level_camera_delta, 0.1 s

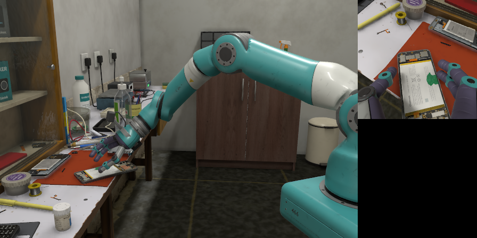R -213 329 835, -75 60 -29, -43 -11 90, 62, tips 0 -39 122, 10 37 123, -10 37 123. Camera 369, 0 25 97, 100 1 0

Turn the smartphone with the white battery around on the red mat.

R538500513511502503504t500498500i500501500m500503500
